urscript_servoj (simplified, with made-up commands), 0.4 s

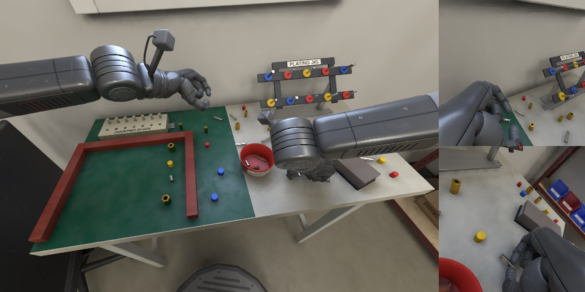R joints 123 29 -116 125 81 -100 152, 422 -168 -4, 0 0 -100, 51 -86 0, 0, tips 17 36 107, 19 55 108, 6 44 74, -10 40 66, -22 40 59. L joints 122 54 -105 116 71 -37 94, 542 86 136, 8 -68 -73, -100 -5 -6, 11, tips 17 -28 106, 18 -66 108, 6 -44 74, -10 -40 66, -21 -39 60. Torso joints 179. Base. Camera 160 11 406, 64 9 -76, 12 -99 -2
right: servoj([2.1383, 0.5034, -2.0274, 2.1833, 1.4054, -1.7392, 2.6453])
right: rq_move(255)
right: set_thumb([0.017, 0.036, 0.107])
right: set_index([0.019, 0.055, 0.108])
right: set_middle([0.006, 0.044, 0.074])
right: set_ring([-0.010, 0.040, 0.066])
right: set_little([-0.022, 0.040, 0.059])
left: servoj([2.1309, 0.9348, -1.8371, 2.0242, 1.2338, -0.6496, 1.6436])
left: rq_move(225)
left: set_thumb([0.017, -0.028, 0.106])
left: set_index([0.018, -0.066, 0.108])
left: set_middle([0.006, -0.044, 0.074])
left: set_ring([-0.010, -0.040, 0.066])
left: set_little([-0.021, -0.039, 0.060])
set_torso([0.179])
set_base([0.000, 0.000, 0.0000])

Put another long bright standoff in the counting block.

right: servoj([2.1384, 0.5045, -2.0260, 2.1862, 1.4095, -1.7378, 2.6439])
right: rq_move(254)
right: set_thumb([0.018, 0.039, 0.104])
right: set_index([0.020, 0.051, 0.105])
right: set_middle([0.006, 0.044, 0.071])
right: set_ring([-0.010, 0.040, 0.063])
right: set_little([-0.021, 0.040, 0.057])
left: servoj([2.1321, 0.9352, -1.8365, 2.0250, 1.2343, -0.6505, 1.6437])
left: set_index([0.017, -0.065, 0.107])
set_base([0.000, 0.000, 0.0002])
